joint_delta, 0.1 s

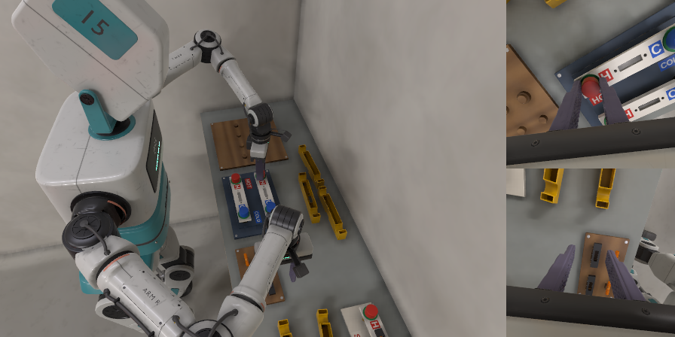R joints 89 50 -95 111 -92 85 -36, 427 -218 107, 0 0 -100, -99 -12 0, 53. L joints 97 46 -115 109 -92 69 -133, 425 210 54, 0 0 -100, -27 -96 0, 30. Torso joints 383. Base. Camera 325 -643 991, 6 68 -73, 99 -10 -2

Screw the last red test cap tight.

L500500501500500500477511
